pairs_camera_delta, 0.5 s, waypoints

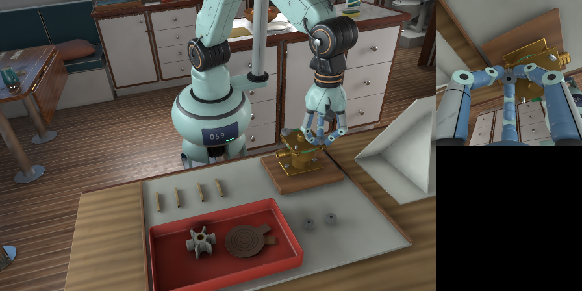R 259 -19 799, 9 82 57, -75 -32 57, 18, tips 0 -17 145, 14 7 145, -16 9 146. Base. Camera 593, -8 -82 -56

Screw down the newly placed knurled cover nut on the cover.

position x=-2 y=-12 z=-13 rotation rx=-0.1 ry=-0.2 rz=-0.2 grip=+16 thumb thumb_x=+0 thumb_y=-8 thumb_z=+1 index index_x=+8 index_y=+5 index_z=+1 middle middle_x=-6 middle_y=+3 middle_z=+0 | base forward=+0 left=+0 turn_left=+0.0
